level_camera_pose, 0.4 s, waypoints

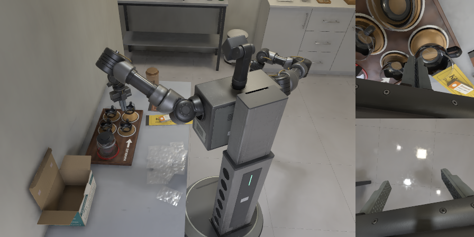R 523 1172 1680, 1 89 45, 97 -13 22, 96. L -302 1073 1259, 9 99 -12, 80 0 60, 4. Base. Camera 1175, 1 67 74, 100 -1 0
R631793670501589545597487522096 L425768565509599488580500560004 B500500500

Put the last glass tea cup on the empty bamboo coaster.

R631793670501589545597488522096 L424770565508599489580500560000
